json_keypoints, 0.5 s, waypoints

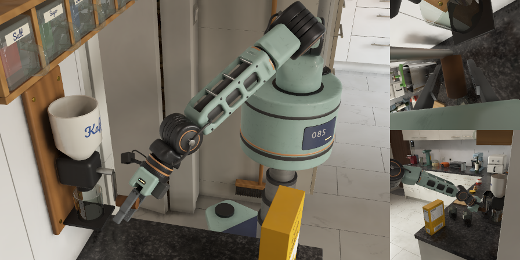R 327 -787 1102, 3 -70 -71, -57 57 -59, 46. Camera 1055 -1034 1786, -73 44 -52, 52 85 -1
{"arm": {"points": [322.7, -702.5, 1187.8, 345.2, -805.5, 1121.8, 308.1, -767.8, 1083.0]}}

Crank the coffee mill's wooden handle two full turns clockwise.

{"arm": {"points": [322.1, -685.1, 1204.7, 354.2, -797.7, 1148.3, 297.7, -740.4, 1089.6]}}
